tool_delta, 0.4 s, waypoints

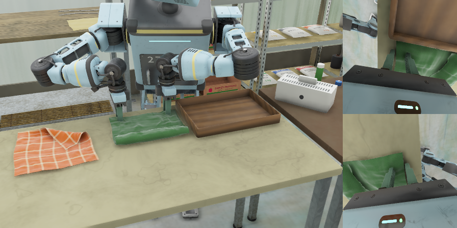R -210 743 1306, 0 100 -1, -29 1 96, 28. L -19 743 1366, -1 100 -1, 28 0 -96, 28. Base. Camera 757, 0 49 87, 100 0 0

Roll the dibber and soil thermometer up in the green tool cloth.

R500497500500500500472 L500503501500500500472 B500500500
